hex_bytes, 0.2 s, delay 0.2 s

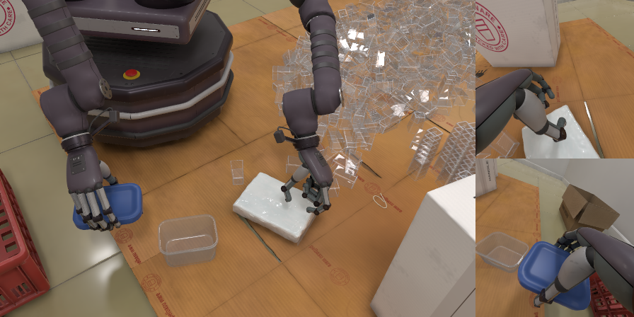R -281 724 581, 27 96 -4, 16 -8 -98, 106, tips 15 -21 139, 21 100 141, 4 101 141, -13 101 136, -28 102 121. L 149 788 625, -32 90 -29, -76 -7 64, 26, tips 15 -12 130, 15 -70 124, 6 -35 79, -9 -32 69, -22 -32 62. Camera 895, 0 70 71, 100 0 0

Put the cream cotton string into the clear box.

7FE8007FF80080080133580080080080080080080080080080080080080080080070B702780883772673BAB7F584B7DD7E97A680E80480181D7F37FA81380080A816
